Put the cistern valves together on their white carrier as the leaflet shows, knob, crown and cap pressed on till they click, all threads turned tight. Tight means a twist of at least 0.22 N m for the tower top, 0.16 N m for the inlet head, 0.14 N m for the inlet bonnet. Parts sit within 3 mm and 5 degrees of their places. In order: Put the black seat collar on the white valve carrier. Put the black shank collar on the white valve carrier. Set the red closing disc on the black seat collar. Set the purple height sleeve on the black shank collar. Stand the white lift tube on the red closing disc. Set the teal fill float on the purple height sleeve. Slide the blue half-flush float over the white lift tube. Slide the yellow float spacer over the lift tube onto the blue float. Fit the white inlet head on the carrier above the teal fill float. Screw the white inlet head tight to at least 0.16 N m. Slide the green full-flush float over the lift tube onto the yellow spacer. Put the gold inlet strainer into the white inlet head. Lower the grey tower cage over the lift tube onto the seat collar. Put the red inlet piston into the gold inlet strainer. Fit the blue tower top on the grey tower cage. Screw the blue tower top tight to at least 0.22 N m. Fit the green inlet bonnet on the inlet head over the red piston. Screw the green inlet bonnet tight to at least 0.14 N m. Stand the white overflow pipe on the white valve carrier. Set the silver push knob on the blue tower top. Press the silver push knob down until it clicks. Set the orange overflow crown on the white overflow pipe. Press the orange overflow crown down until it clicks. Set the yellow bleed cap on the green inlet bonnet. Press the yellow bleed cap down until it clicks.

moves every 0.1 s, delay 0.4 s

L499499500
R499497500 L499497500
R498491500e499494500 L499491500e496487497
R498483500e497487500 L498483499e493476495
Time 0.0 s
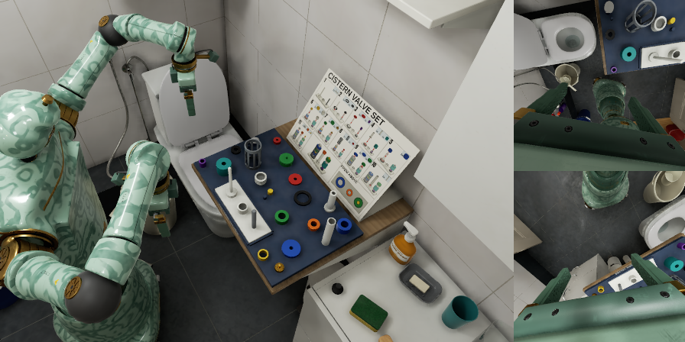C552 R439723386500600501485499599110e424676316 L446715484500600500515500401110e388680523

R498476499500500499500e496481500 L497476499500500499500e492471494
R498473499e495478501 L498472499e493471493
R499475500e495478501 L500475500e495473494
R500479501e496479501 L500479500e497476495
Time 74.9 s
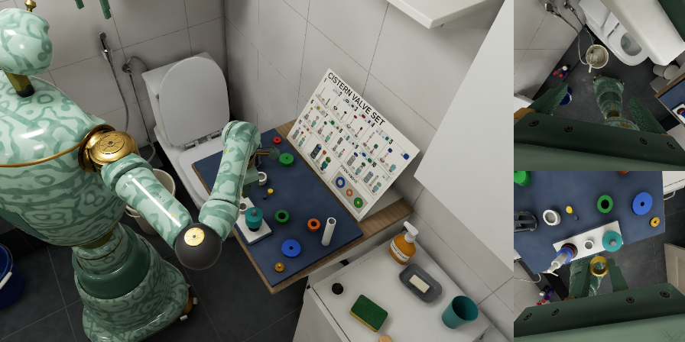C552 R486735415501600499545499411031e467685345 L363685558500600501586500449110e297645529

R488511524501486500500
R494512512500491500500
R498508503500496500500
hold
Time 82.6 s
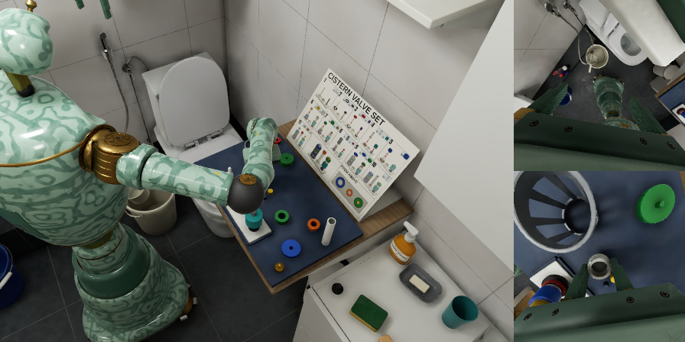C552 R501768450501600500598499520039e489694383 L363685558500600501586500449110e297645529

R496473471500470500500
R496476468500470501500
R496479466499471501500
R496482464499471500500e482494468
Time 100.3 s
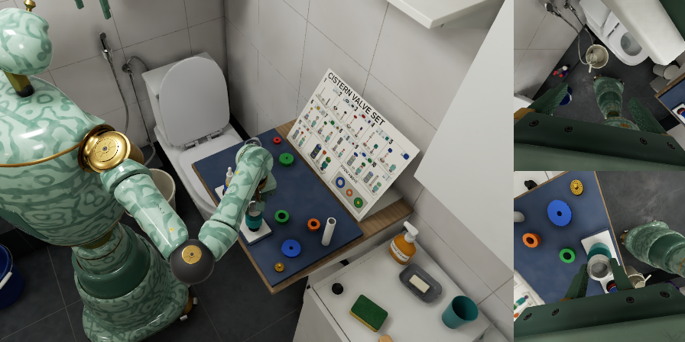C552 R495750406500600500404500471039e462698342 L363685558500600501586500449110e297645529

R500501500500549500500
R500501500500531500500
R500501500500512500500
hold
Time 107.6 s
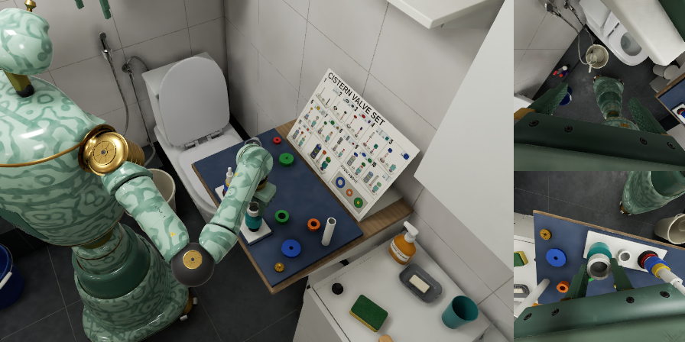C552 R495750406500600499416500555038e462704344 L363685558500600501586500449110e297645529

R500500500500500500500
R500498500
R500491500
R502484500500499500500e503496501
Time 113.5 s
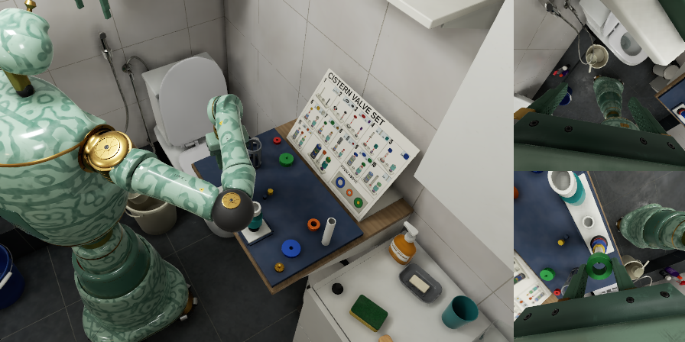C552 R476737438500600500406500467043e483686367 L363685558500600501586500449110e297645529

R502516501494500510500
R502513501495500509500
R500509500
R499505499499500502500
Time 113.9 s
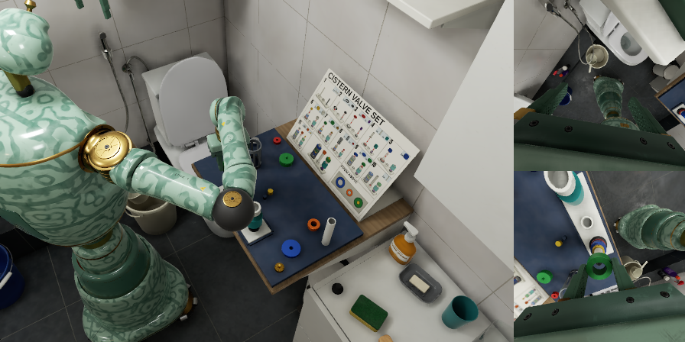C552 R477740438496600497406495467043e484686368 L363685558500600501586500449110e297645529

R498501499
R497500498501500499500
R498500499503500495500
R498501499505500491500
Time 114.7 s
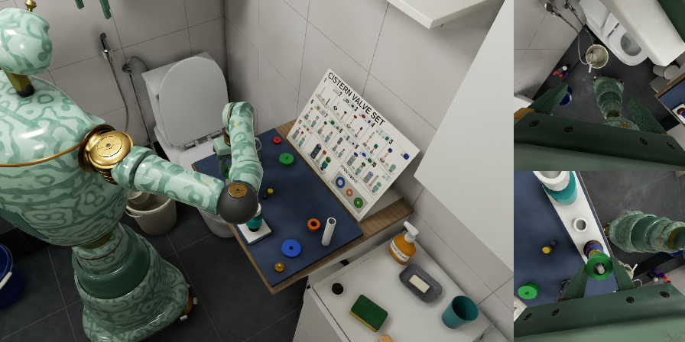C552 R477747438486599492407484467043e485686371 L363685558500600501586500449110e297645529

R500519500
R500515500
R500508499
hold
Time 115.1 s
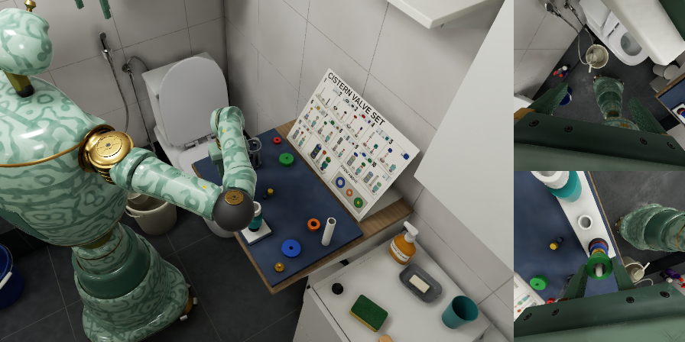C552 R476749438499600499406499466043e483687367 L363685558500600501586500449110e297645529

hold
hold
R499500500500500500510
hold
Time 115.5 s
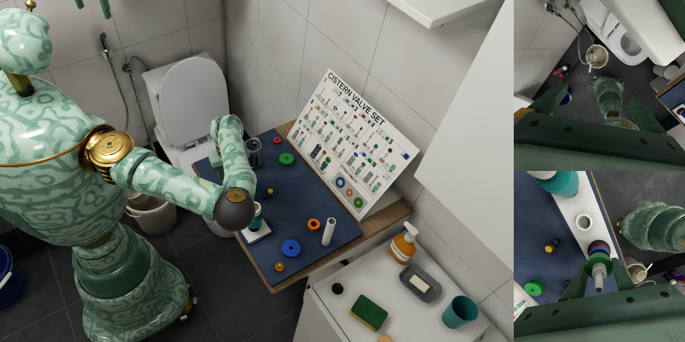C552 R477756438500600500406500466043e484688368 L363685558500600501586500449110e297645529

hold
hold
R500498499
R501489499
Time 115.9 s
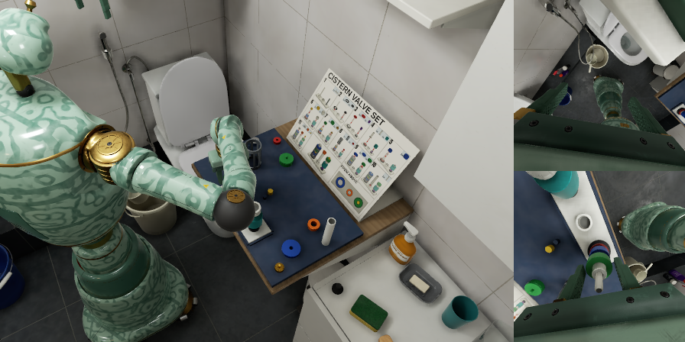C552 R476756438500600500406500467053e484688368 L363685558500600501586500449110e297645529

R502479497
R507471487
R514470475500500500493e483504473
R522474463e476508464
R526482456500500500490e473508464
R528490452e470505463
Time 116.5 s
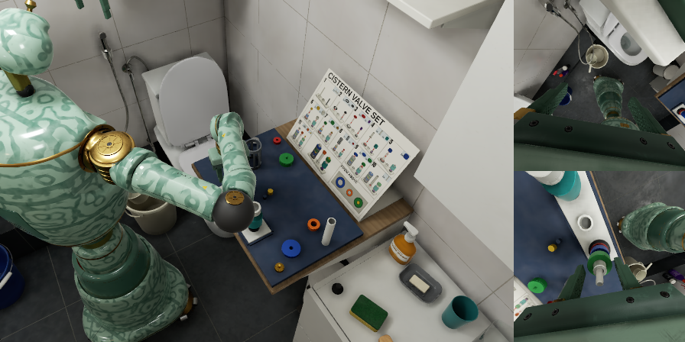C552 R477751437500600500406500466053e483687366 L363685558500600501586500449110e297645529

R529497451499500499492e470503468
R529502451e470503472
R530507450499500500493
R529512450
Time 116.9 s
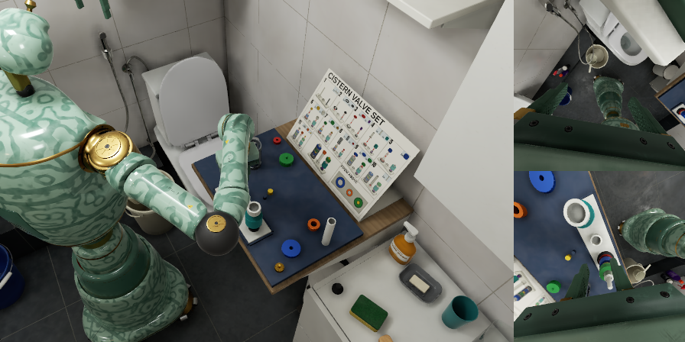C552 R485741423499600500406500466038e474690352 L363685558500600501586500449110e297645529

R528516452
R527522454
R526527457e489506493
R523534462e493511496
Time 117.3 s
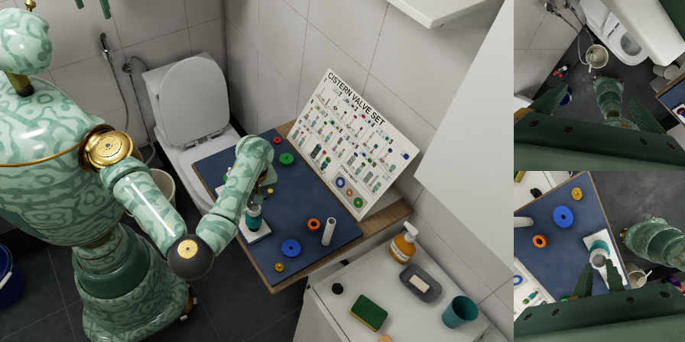C552 R496741403499600500406499466023e461691341 L363685558500600501586500449110e297645529

R520540467e495513498 Le501500500
R514539476
R508533486
R503523494
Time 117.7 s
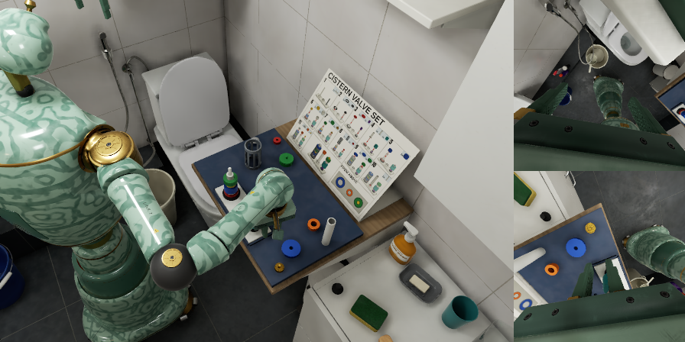C552 R507750384499600500406499466023e454691336 L363685558500600501586500449110e297645529

R501514498
R500506500500500499500
hold
hold
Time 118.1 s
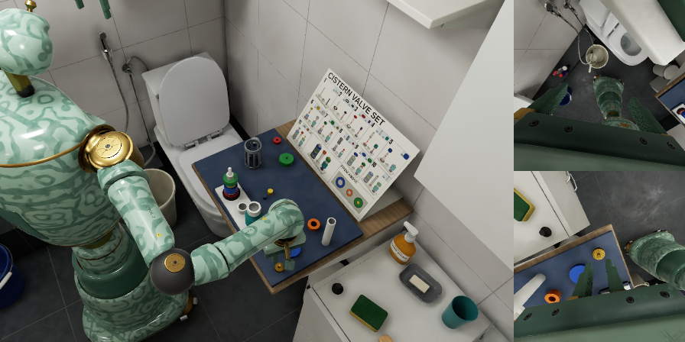C552 R512765373499600499406499466023e454696336 L363685558500600501586500449110e297645529

hold
R500506500
R499512500
R499513500e499508501
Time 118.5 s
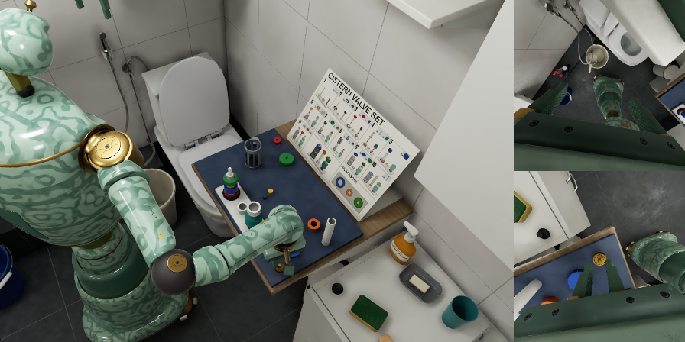C552 R513769373500600499406500466023e454697336 L363685558500600501586500449110e297645529

R500509500
R500505500
hold
hold
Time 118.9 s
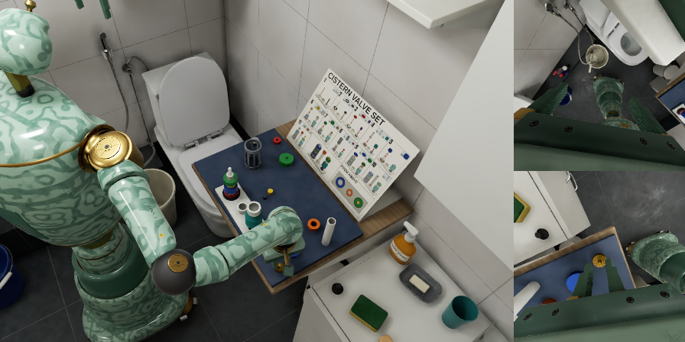C552 R513772373500600499406500466023e454698337 L363685558500600501586500449110e297645529

R500499500500500499477
hold
R499499499500500500500
hold
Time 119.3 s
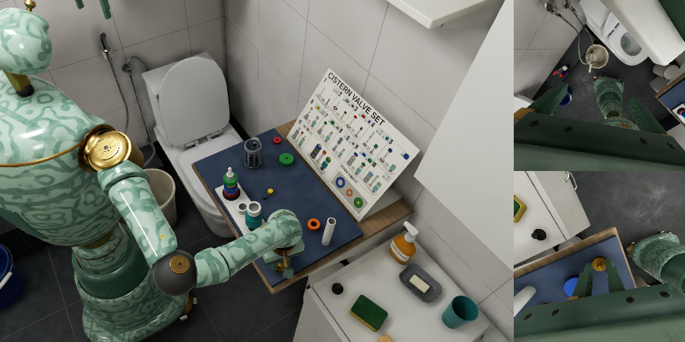C552 R512775373500600499406500466023e454699337 L363685558500600501586500449110e297645529

R500499500
R500492500
R499482501
R496470506
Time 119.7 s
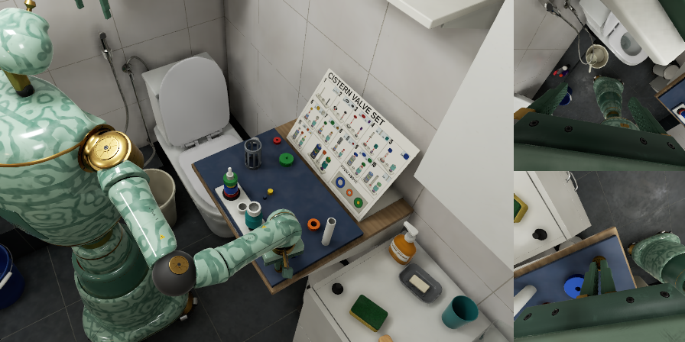C552 R512774373500600499406500466006e454699337 L363685558500600501586500449110e297645529

R492462513
R487458521e501488498
R483458528e503492500
R481460532
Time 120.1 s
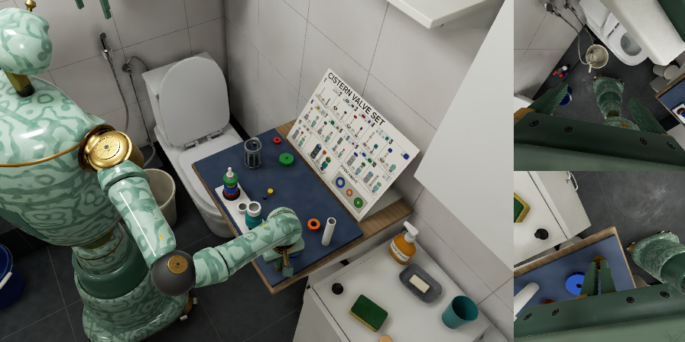C552 R512771373500600499406500466006e453698336 L363685558500600501586500449110e297645529

R480464535
R478467538
R477471539
R479482536
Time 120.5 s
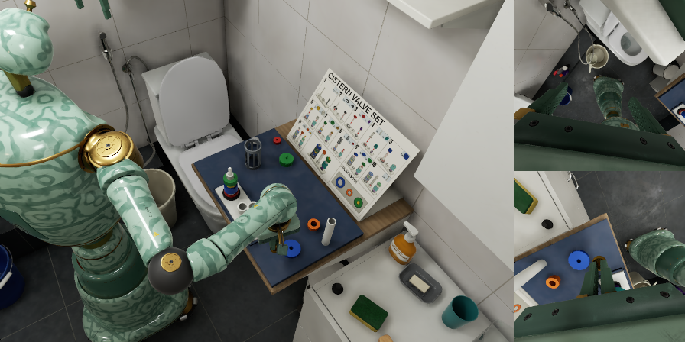C552 R509756379501600499406501466006e453693335 L363685558500600501586500449110e297645529

R482493529
R488503519e510506508
R494509510
R498508503
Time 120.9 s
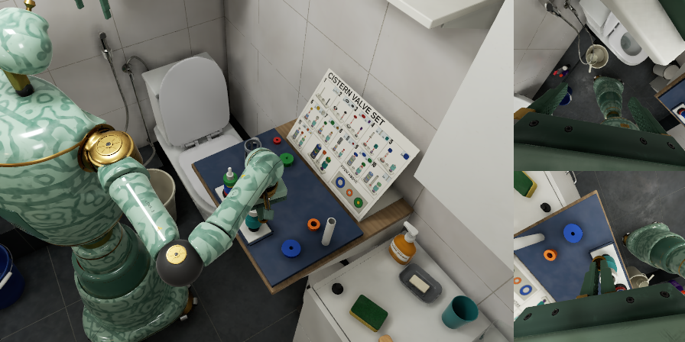C552 R500740397501600499406501466006e458689338 L363685558500600501586500449110e297645529

hold
hold
hold
R500500500497500505500
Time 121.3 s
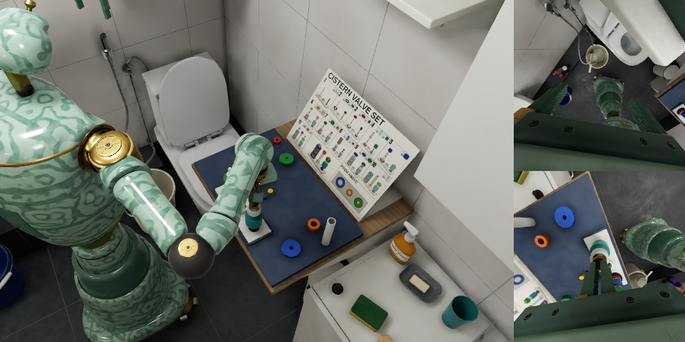C552 R495740406500600499406500466006e463690342 L363685558500600501586500449110e297645529

R500501500494500511500
R500503500493500512500
R501504500494500509500
R500503500496500505500
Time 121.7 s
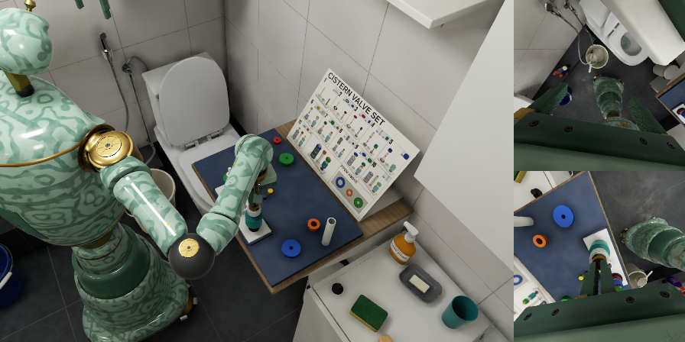C552 R495741406500600500406500466006e463690342 L363685558500600501586500449110e297645529

R500502500
R501501500
R502501501
R501501501503500496500
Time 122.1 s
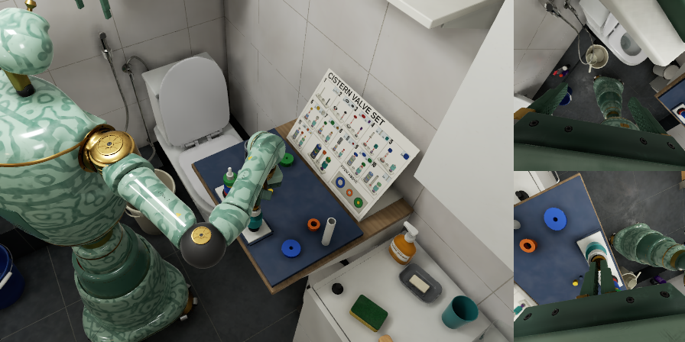C552 R495742406486599491407484467006e469688347 L363685558500600501586500449110e297645529

R499501500506500491500
R498502499507500489500
R498503499506500491500
R499506499504500494500
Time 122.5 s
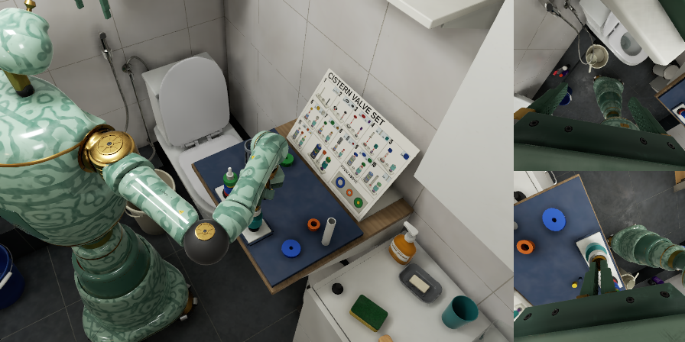C552 R495743406484598490407482467006e470687349 L363685558500600501586500449110e297645529

R499507499502500497500
R499505500
hold
R500500500
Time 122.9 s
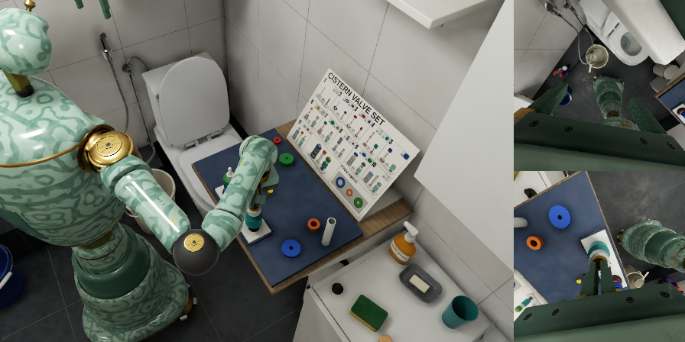C552 R495744406497600498406497466006e465689343 L363685558500600501586500449110e297645529

hold
R500500499500500500511
hold
hold
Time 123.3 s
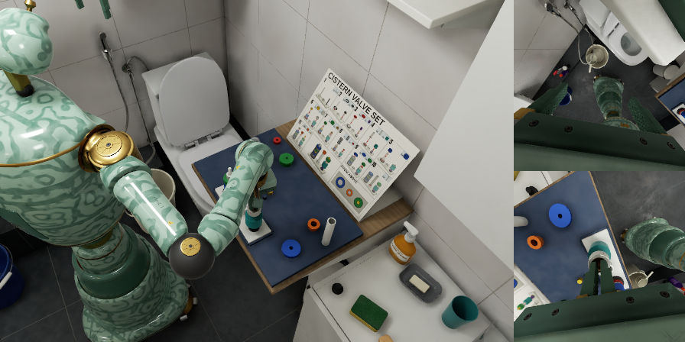C552 R495746406500600500406500466006e463690342 L363685558500600501586500449110e297645529

hold
R500498500
R500491502500497499500
R500484507500494499500e505499504
R499482519500489500503e515498514
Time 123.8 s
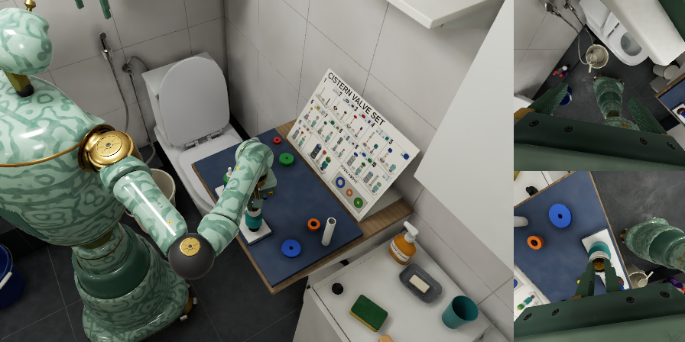C552 R495746406500600500406500466017e463690342 L363685558500600501586500449110e297645529

R499483532500485501517
R499487540500482500500
R499491544500481500514
R498495544500481500500
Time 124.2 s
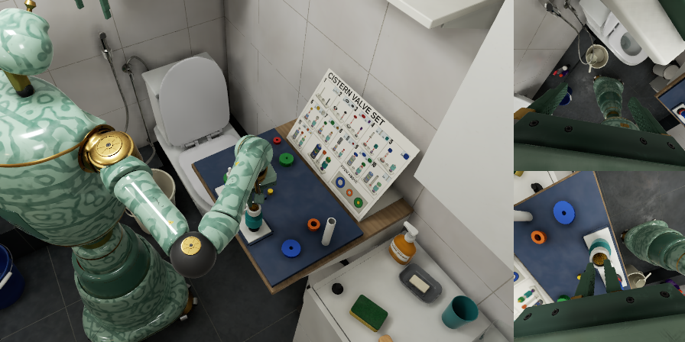C552 R495742408501600500408501461018e464690343 L363685558500600501586500449110e297645529

R498498545500481500515
R498500545500481500500
R499502545501482500509
R499504544501482500500
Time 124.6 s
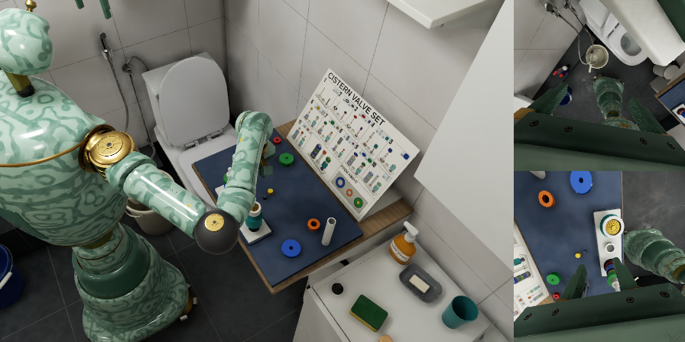C552 R495737425500600499421500438048e475687354 L363685558500600501586500449110e297645529

R498506544501481500500
R498509543500481500500e512496541
R499512542500481499500
R499515539501482499500
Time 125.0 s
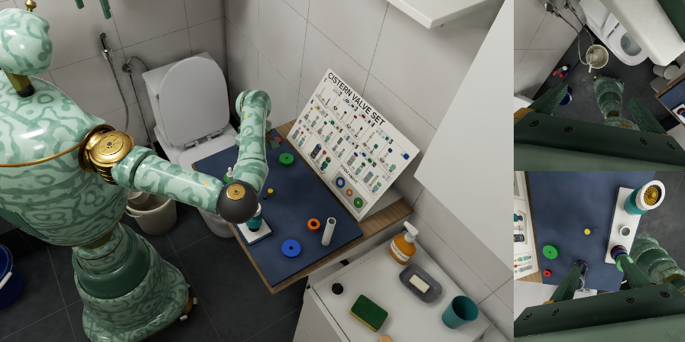C552 R495737444500600499441500419072e485685371 L363685558500600501586500449110e297645529

R499519534501483500500
R500518522501487500500
R500515511501492500500
R500509503501496500500
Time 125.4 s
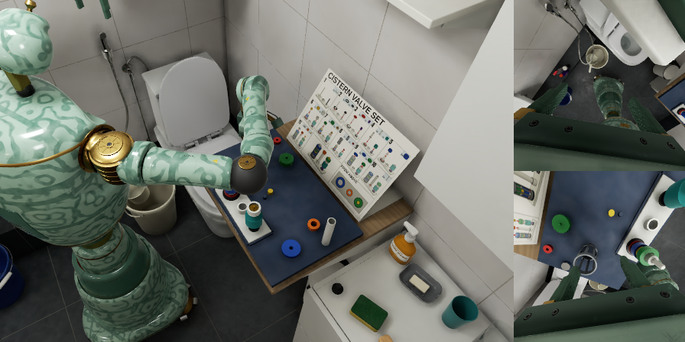C552 R495742462501600499466499406072e491684389 L363685558500600501586500449110e297645529

hold
hold
hold
R500509499
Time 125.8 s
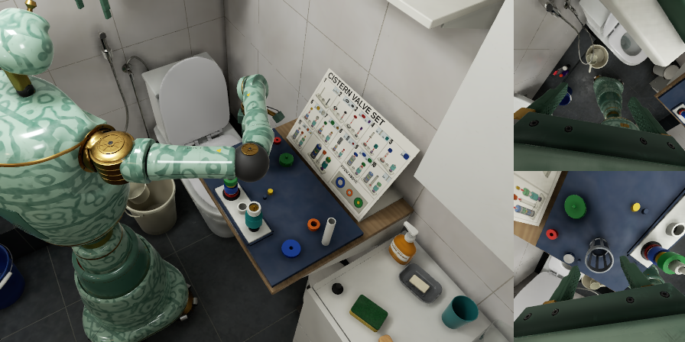C552 R495749471500600500482500402072e492686400 L363685558500600501586500449110e297645529

R500518499
R500519499
R500513499
R499507499
hold
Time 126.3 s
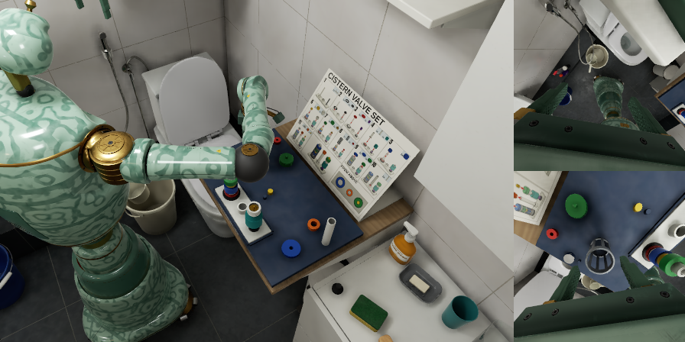C552 R495750471501600500482500402072e492687400 L363685558500600501586500449110e297645529

hold
R500499500500500500480
hold
hold
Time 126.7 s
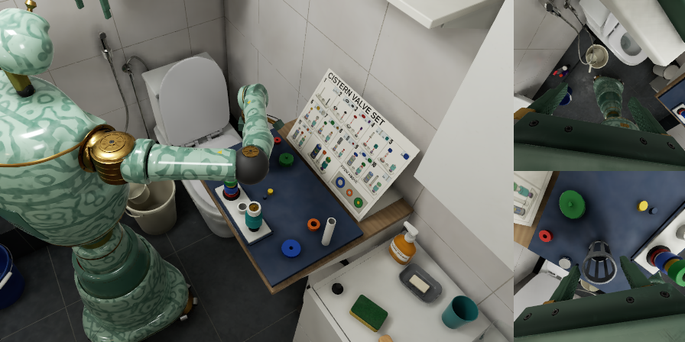C552 R495756470501600500482500402072e492689400 L363685558500600501586500449110e297645529

hold
R500498500
R500491500500500499495
R499482499500498499500
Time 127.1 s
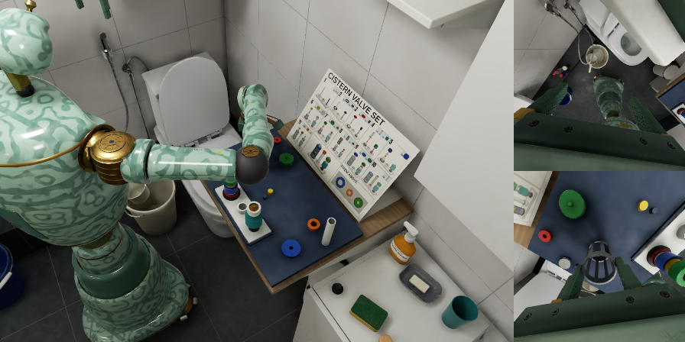C552 R495756470501600500482500402056e492689400 L363685558500600501586500449110e297645529

R498470496500491500500
R496460492499485500500
R493457486499482500500
R490459481500481500500
R488461476500480501500
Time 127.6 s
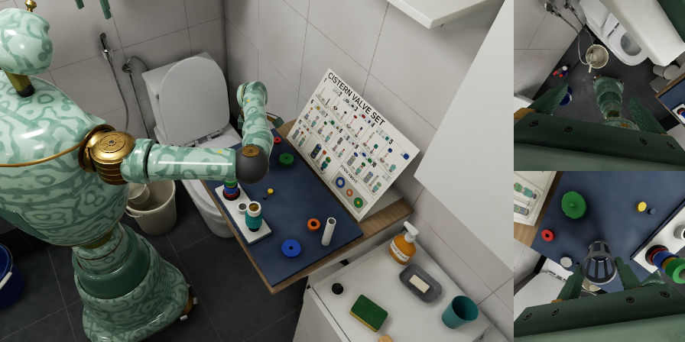C552 R495754470501600500482500402056e492688400 L363685558500600501586500449110e297645529

R487463473499480501500
R485465471499480500500
R484468469499481500500
R482472466499481501500
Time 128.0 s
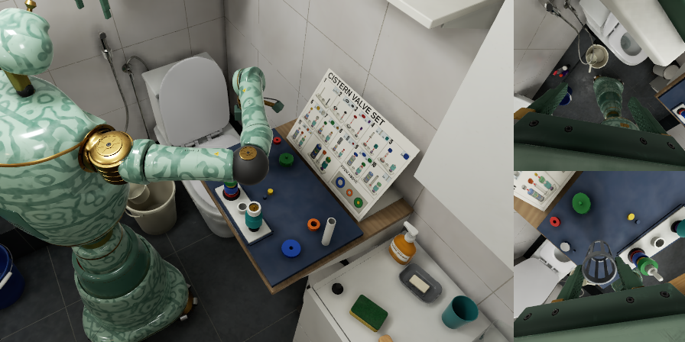C552 R492736465501600500507500400056e491682394 L363685558500600501586500449110e297645529

R482476464499481501500
R482485465500482500500
R484494469500484500500
R489504479499488501500
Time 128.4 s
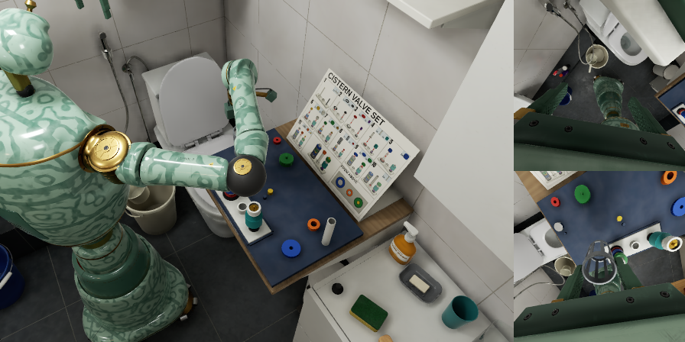C552 R487723456501600500532500405056e489680384 L363685558500600501586500449110e297645529

R494510489499492501500
R498509497
hold
hold
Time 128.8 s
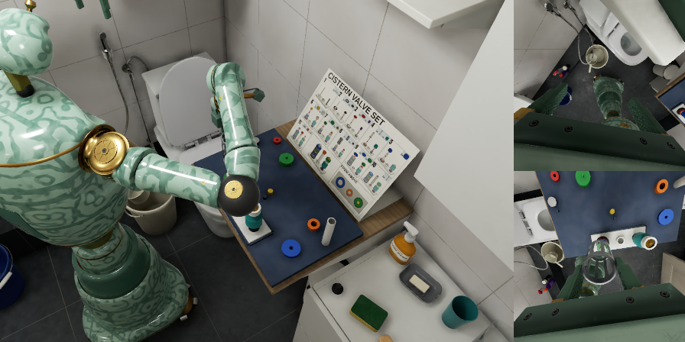C552 R478715440501600501558500418056e486682372 L363685558500600501586500449110e297645529

hold
R500501499
R500503499
R500511499
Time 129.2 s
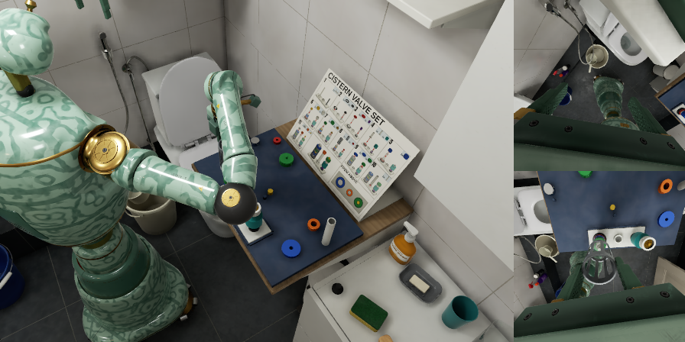C552 R477718438500600500564500423056e484683369 L363685558500600501586500449110e297645529

R500519500
R500529500
R500535500
R499539499
R499539499
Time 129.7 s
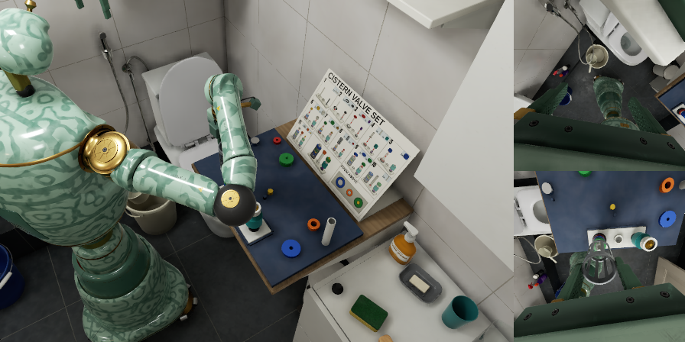C552 R477721438500600500563500423056e484684369 L363685558500600501586500449110e297645529

R500538499
R500535500
R500527500
R500518500
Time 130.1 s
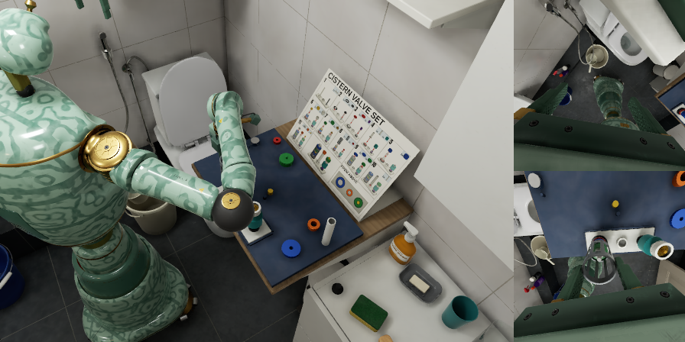C552 R477737438500600500564500423056e483686367 L363685558500600501586500449110e297645529

hold
R499502499
hold
hold
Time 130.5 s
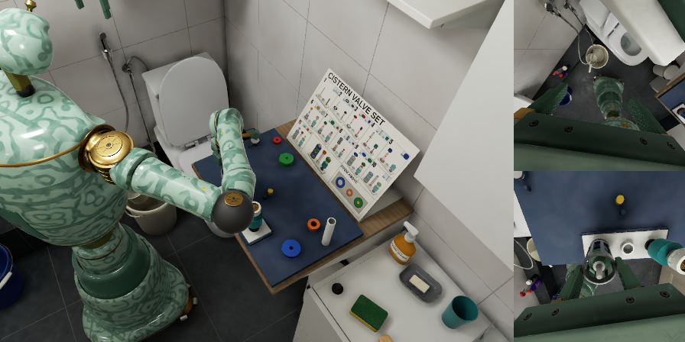C552 R477750437500600500563500423056e483687366 L363685558500600501586500449110e297645529

R500499500500499500510
hold
hold
hold
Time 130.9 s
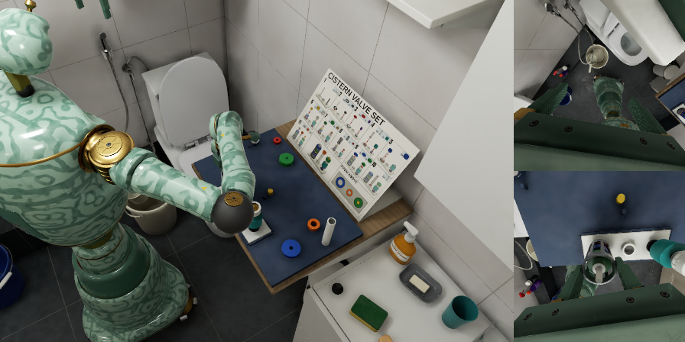C552 R477751437500600500563500423056e483687366 L363685558500600501586500449110e297645529

R500498500
R500491500
R501484502500499500500
R506484510500496500500
R512488519499493500496
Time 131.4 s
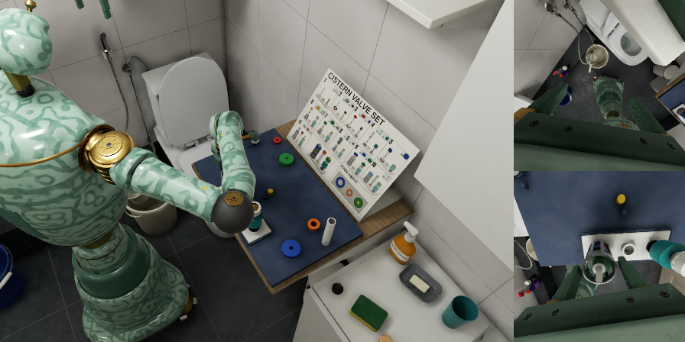C552 R477751437500600500564500423066e483687366 L363685558500600501586500449110e297645529

R520496531499490500500
R525503540500488500493
R528509544501486500500
R529512544501486500493
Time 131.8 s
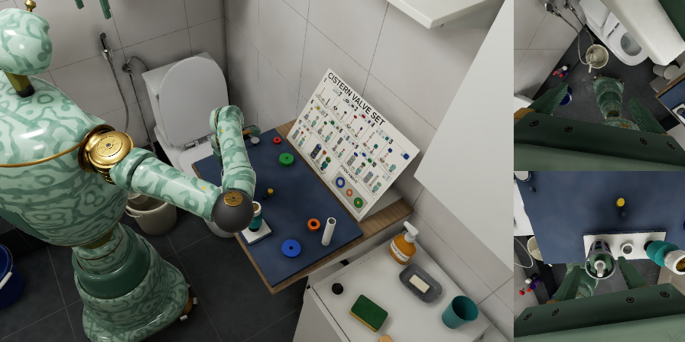C552 R478746439500600500566500425066e484687368 L363685558500600501586500449110e297645529

R528515543500486499500
R528517543501486499495e505499546
R527519543501487499500
R528519542501487499500
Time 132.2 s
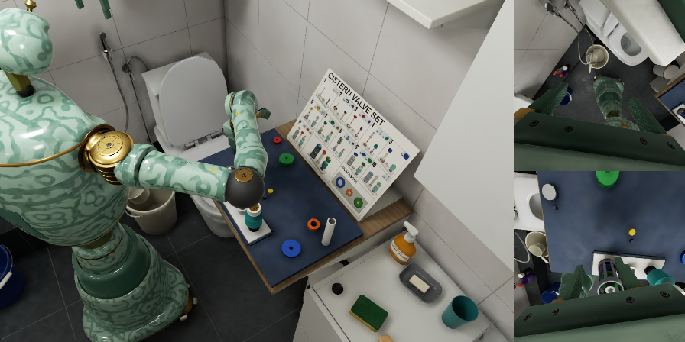C552 R486746452500600499576500435055e489685383 L363685558500600501586500449110e297645529

R527521541501486499500
R527522540501486499500
R526524539501486499500
R523525534501488499500
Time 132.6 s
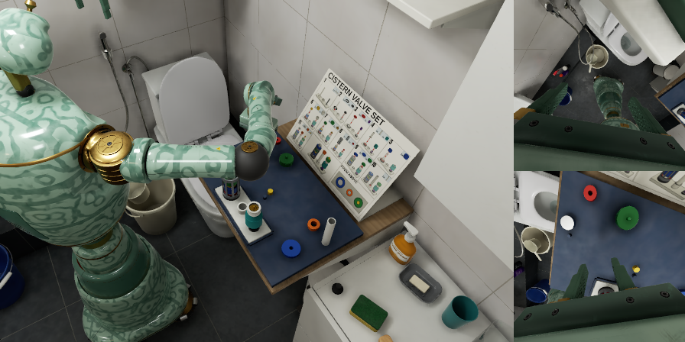C552 R500754472500600499588500453043e492685402 L363685558500600501586500449110e297645529

R516522525501491499500
R510517514500493499500
R505509506
hold
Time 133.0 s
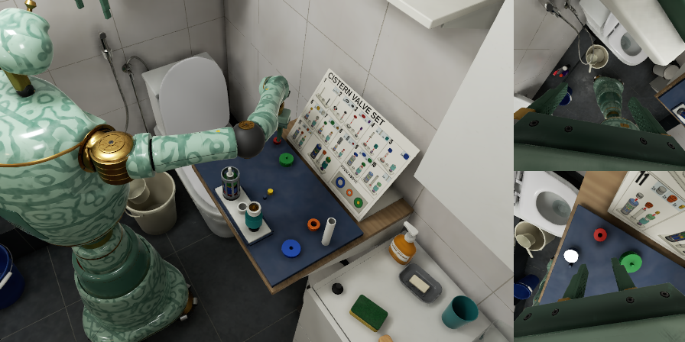C552 R512763488500600499596500472043e489690423 L363685558500600501586500449110e297645529

hold
R500500499
R500501499
R500507500
